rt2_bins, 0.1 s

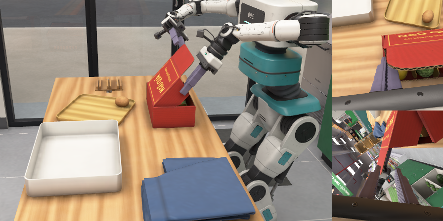R 429 -49 231, 15 97 -19, -69 -4 -72, 35. L 495 213 142, 59 -9 -80, -13 -99 2, 2. Base. Camera 957 1524 691, -26 -87 -41, -96 28 3

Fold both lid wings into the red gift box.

0 129 129 130 141 135 127 185 128 128 128 128 128 128 255 128 128 128
